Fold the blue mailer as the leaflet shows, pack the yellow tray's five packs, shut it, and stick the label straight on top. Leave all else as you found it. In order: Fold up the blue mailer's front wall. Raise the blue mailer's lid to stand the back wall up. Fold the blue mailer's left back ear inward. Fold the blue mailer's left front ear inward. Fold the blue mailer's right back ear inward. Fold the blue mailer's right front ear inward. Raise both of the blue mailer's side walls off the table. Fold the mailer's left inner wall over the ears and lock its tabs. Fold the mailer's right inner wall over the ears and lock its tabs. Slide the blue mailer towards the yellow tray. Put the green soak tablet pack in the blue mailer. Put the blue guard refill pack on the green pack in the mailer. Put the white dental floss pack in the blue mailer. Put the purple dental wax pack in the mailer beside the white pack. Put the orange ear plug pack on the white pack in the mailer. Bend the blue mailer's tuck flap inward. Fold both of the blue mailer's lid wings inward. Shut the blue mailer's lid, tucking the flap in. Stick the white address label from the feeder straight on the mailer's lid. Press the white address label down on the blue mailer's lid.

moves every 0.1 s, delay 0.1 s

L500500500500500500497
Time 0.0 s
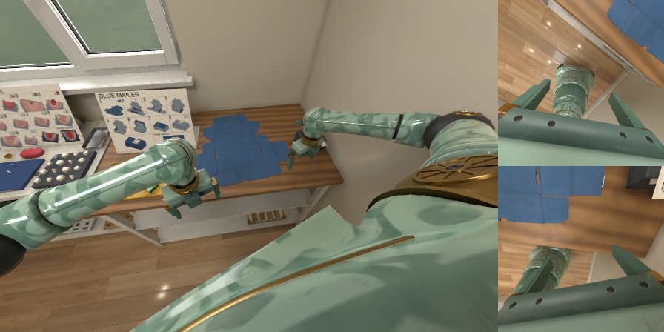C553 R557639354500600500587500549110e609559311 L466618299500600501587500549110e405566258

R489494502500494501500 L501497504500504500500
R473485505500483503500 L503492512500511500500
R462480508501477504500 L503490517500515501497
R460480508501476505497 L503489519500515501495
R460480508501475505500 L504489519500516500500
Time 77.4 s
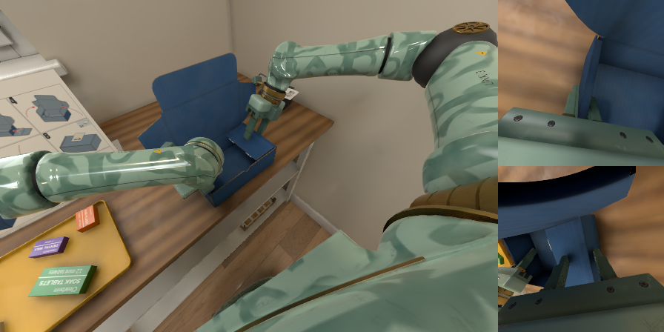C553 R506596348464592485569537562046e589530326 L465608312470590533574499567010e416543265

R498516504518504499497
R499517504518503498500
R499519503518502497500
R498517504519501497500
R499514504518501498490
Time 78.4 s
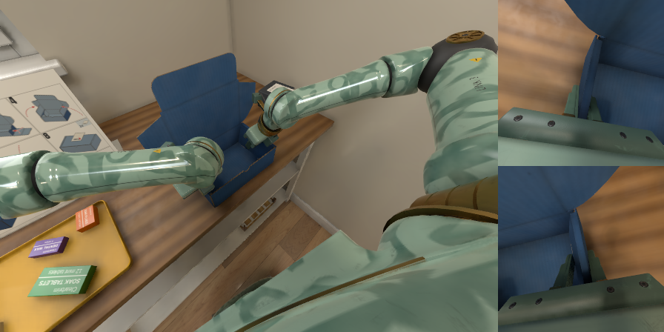C553 R505606350467588534574502567025e591532326 L465608312470590533574500567010e416543265

R505507506501501498490
R505508506501501497490
R504508505501501496490
R504508505502501496490
R504508505502501496490
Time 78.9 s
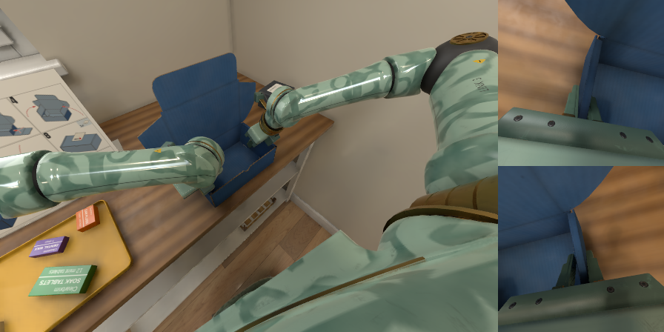C553 R506606351466588533574503567020e592533325 L465608312470590533574500567010e416543266

R504509505501500497490
R503510504500500497492
R502513503500501497493
R501516502
R501518501
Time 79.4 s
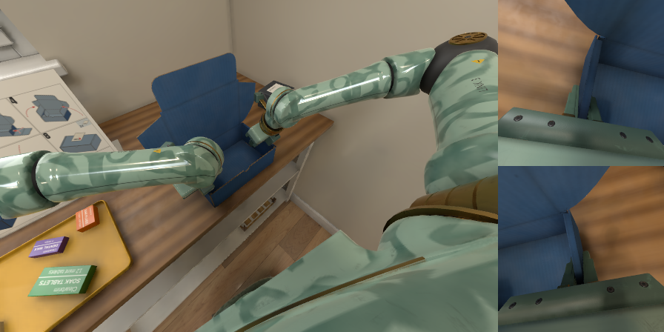C553 R507606352467588535574500567009e592533326 L465608312470590533574500567010e416544266

R501519502
R501517501
R501515502499501499509
hold
R500513502
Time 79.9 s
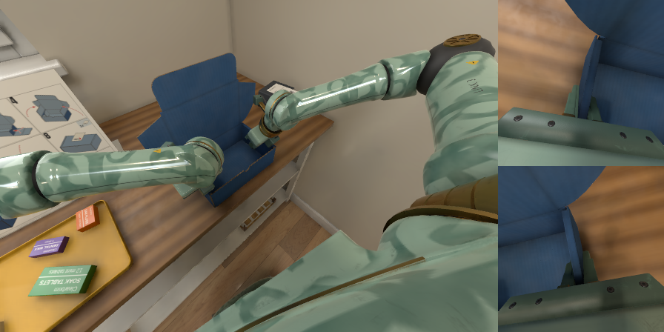C553 R507609352469588535574500567010e591534326 L465608312470590533574500567010e416544266

hold
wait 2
R499504503501500501492 L497503502502500502492
R498499503 L497497503
R498498503 L497496503
R497498500 L497496500
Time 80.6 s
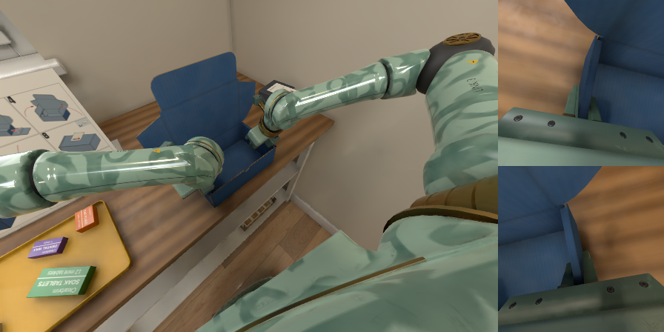C553 R507608351469589534574500567009e591533325 L465607311470589534574500567009e416542265

R488496497 L488495496
R475495495 L475495494500500500500
R465497493e464493513 L464497493
R459499492e457494513 L459499491
R456500491e454497511 L456500490
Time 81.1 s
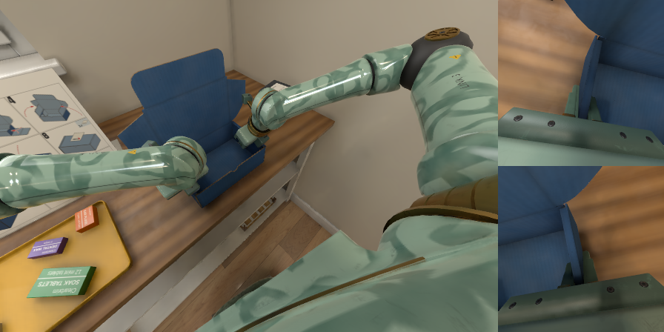C553 R497607349469589534574500567009e582531329 L455605310469589535574500567009e407541260

R454500491e454499508 L455500489
R455500490e453500504 L455500489
R457500491e455500501 L457500490
R463502492 L463502491
R470505494 L470504493
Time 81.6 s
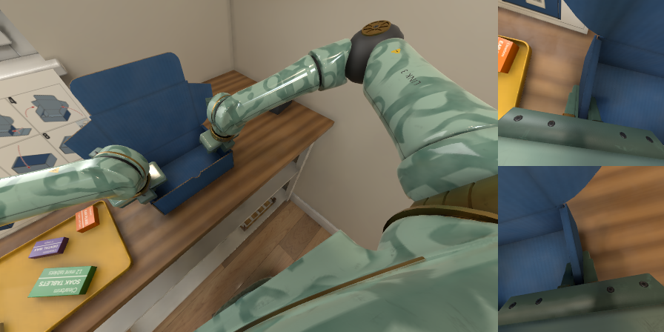C553 R472607345469589534574500567009e556531333 L430606305469589535574500567009e390543243

R483503497 L483503496
hold
hold
hold
hold
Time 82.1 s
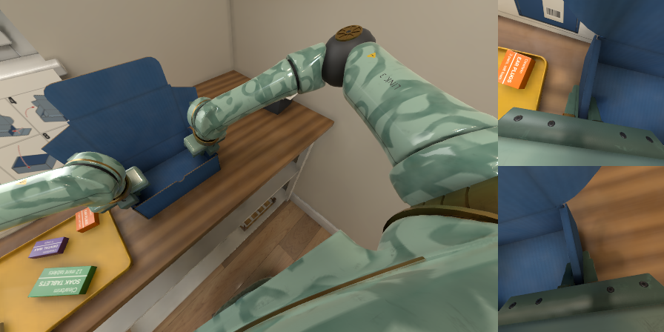C553 R464608343469589534574500567009e548532332 L422607303469588535574500567009e385544237

hold
hold
hold
R502499499
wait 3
R501500500501500500509 L499499500500499500514
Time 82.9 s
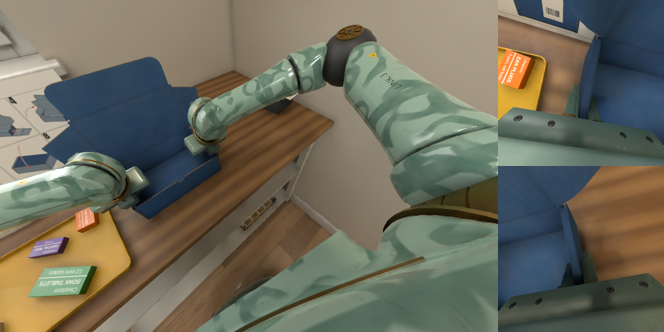C553 R464608343469589534574500567009e548532332 L422607304469588535574500567009e386544237

L499499499
R500498500501500500519 L500499498499500500515
R500497500500500500500 L501497500
R500492498499500499509 L503487500498500498504
R501483496497500497500 L505471497494500495500
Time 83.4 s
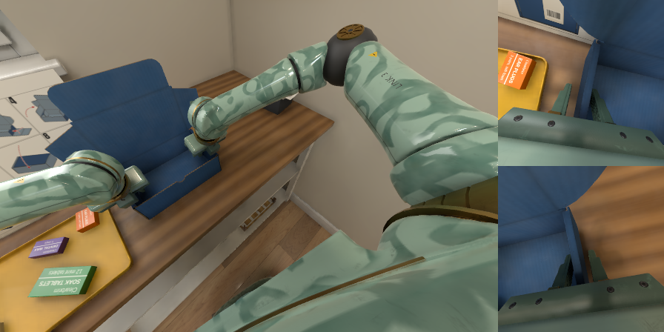C553 R464608343469589534574500567038e548532332 L422606303469589534574500567040e386543237

R503474495495500495503 L506460494491500492504
R504468494493500494500 L506457493491500491500
R506467494492499493500 L502461485489501490500
R510468495491499492500 L496469471486504488500
R516471497490499491500 L493479467488512490504
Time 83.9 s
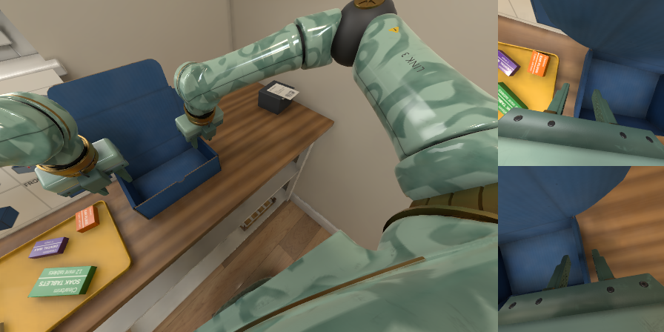C553 R467593340478595524574500568041e548522331 L423586298484597518575500566044e384530234

R522475500489497491500 L493491473494523495500
R523484502491491495503 L493498480497530499503
R518494503496482502500 L493502481499532500500
R514500504499477506500 L492502480500532500503
R512501506500476508500 L492502479499532500500
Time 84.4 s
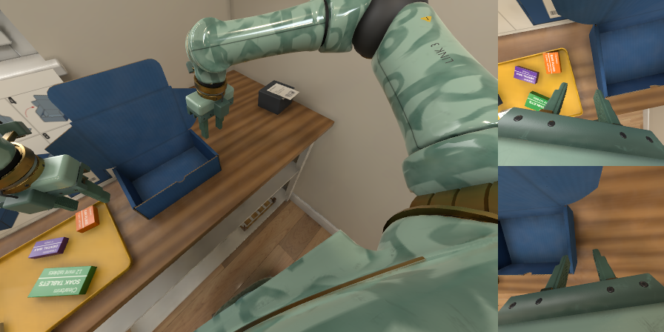C553 R477584341481598508559505580044e557519331 L419583285497599513597500523054e378531220

R511501508500476509497 L492502479499532500504e494515477
R509501508500476509500 L492502480500532500500
R507500507501476509500 L492503480500532500500
R506499506501476509500e516515499 L491503479500532500500
R507499506500475509500e514513498 L492502479499532500506
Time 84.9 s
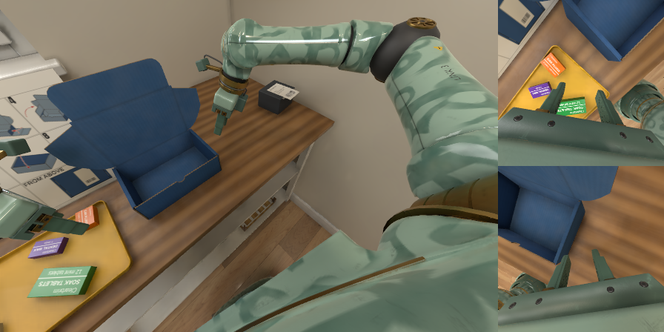C553 R482584345464593496516510598041e571530331 L414584274505599513593500462058e374538206

R507499507500475509500 L492502479499532500500
R508499507500476510497 L492502479500533500503
R509499507501476510500 L492503479500533500500
R509498508501475509496 L492502479499532500503
R509499508501475509500 L491502479499532500500
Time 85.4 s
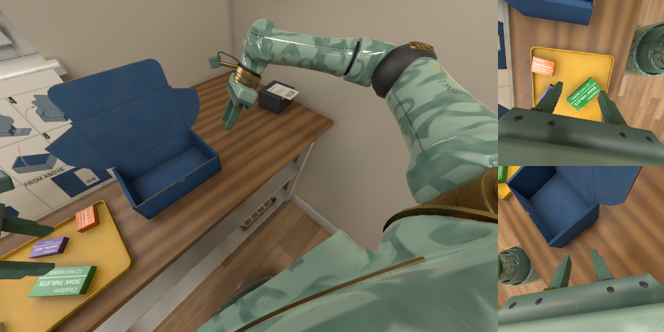C553 R486584349455586477468508594037e576537331 L410585262511599507554500416070e374541194

R509499508501476509500 L491502479500532500503
R509499508500476509500 L492502479500532500500
R507499506500481507500 L493501484500525500500
L497501492500512500500
R501499500501498501500
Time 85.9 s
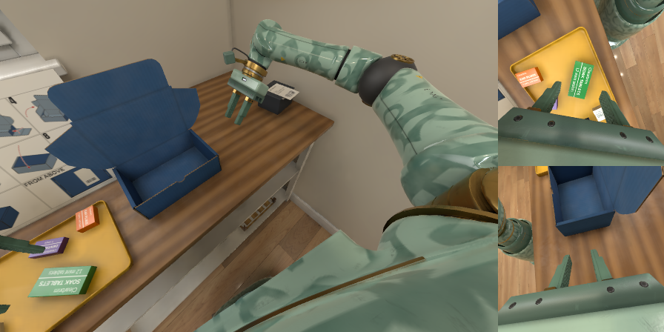C553 R490584353455580459433500574037e573543331 L405586253513599500504500400073e375542184

hold
hold
hold
hold
L499519500
L498538500
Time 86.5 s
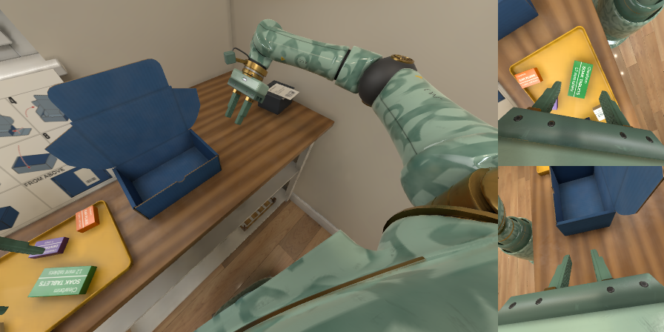C553 R490583353455580460433500574037e573543331 L405587253513599501503500400073e375542184

L498540500
L500533499
L501523499
L500515499
L500512500
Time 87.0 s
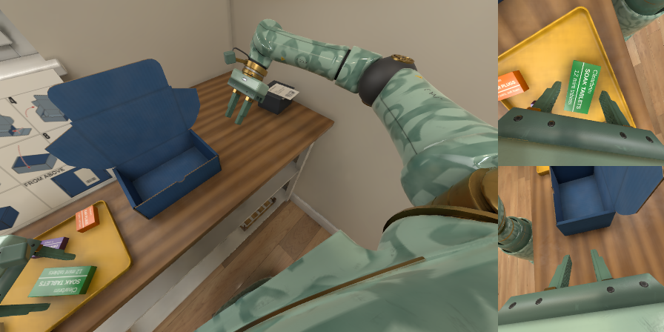C553 R490583353455580460433500574037e573543331 L405605253513599500503500400073e375548183

L500511499
L500507499
hold
hold
L501499500500500500470
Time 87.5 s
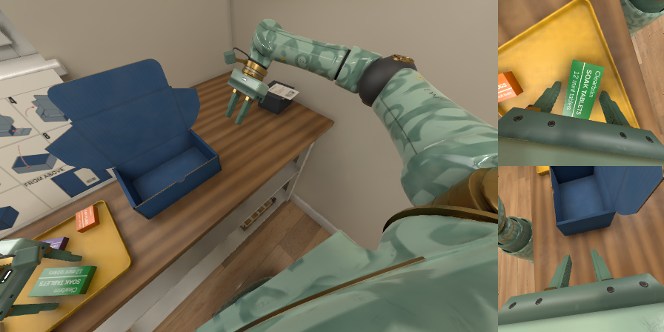C553 R490583353455580460433500574037e573543331 L404609253513599500504500400073e376550183

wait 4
L500500499500500500493
hold
L500500499500500500504
hold
hold
hold
L500484500
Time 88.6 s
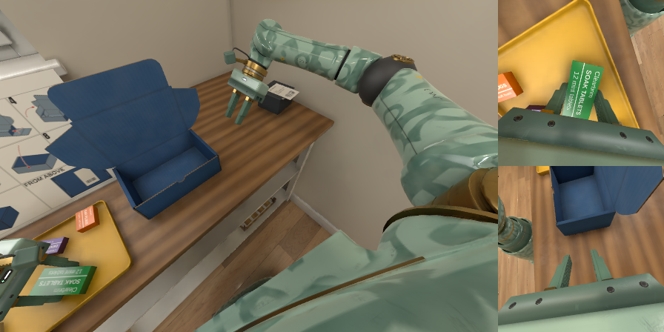C553 R490583353455580460433500574037e573543331 L405609253513599500504500400049e376550183

L500468500500498500500
L500458501500489500500
L501456502499480500500
L504459509499474500500
L507467517500471500500
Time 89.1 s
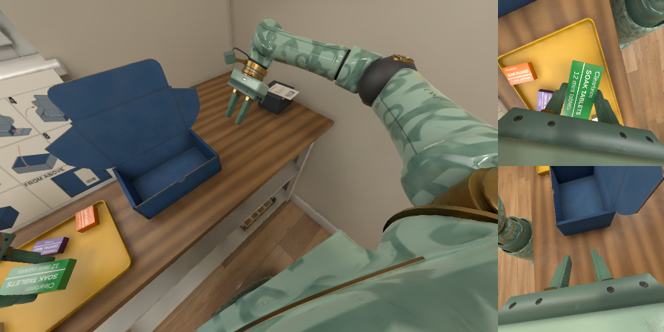C553 R490583353455580460433500574037e573543331 L404593253512599502519500402049e375544183

L512480528500470500500
L517492537500470500500
L519498543500470500500
L520499545500469500500
L520500545500470501500
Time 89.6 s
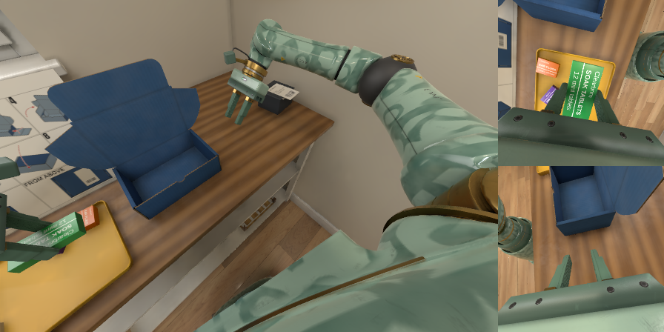C553 R490583353455580460433500574037e573543331 L412584269509599508569499428049e374542201

L521500545501470501500
L522500545501469500500
L522500544501470500500
L524500543501470500500
L526501542501470501500
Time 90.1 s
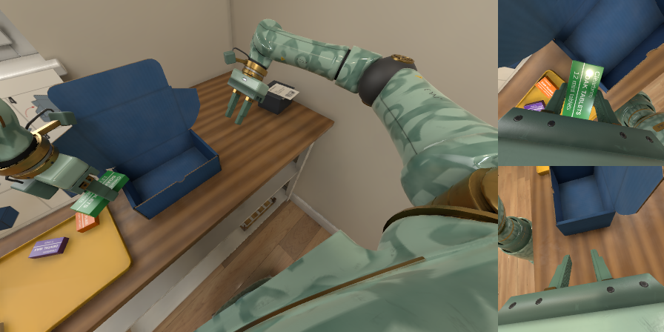C553 R490583353455580460433500574037e573543331 L423584294503599510597499477049e381538228

L528501540501470501500
L529500539501470500500
L530500539501470500500
L530500539501470500500
L530500539502470500500
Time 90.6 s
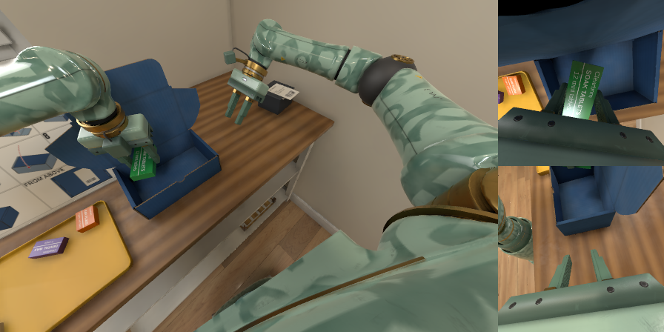C553 R490583353455580460433500574037e573543331 L439585316496599510594500534049e398531252

L527500537502472501500
L517500522501483500500
L506500507501494500500
hold
hold
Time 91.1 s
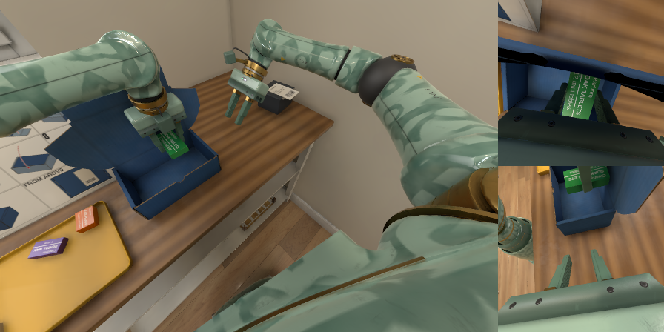C553 R490584353455580460433500574037e572543331 L450585330492599508574501567049e415528264

hold
L502519499
L502538498
L501548498
L501546499
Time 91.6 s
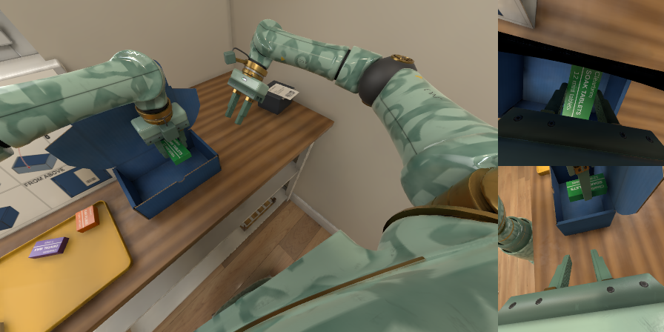C553 R490583353455580460433500574037e573543331 L450593330492599508574500567049e415533264

L501534499
L501519499501500500514
L500507499500500500513
L500501499
hold
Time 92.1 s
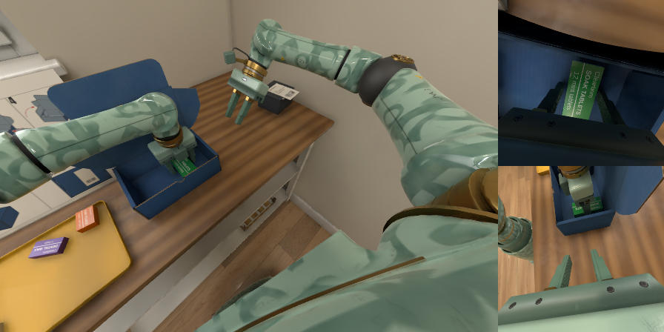C553 R490583353455580460433500574037e573543331 L450609330492599509574500567062e416543265

hold
hold
L500481500
L500461500
R501499499 L500449499
L498447497500501500503
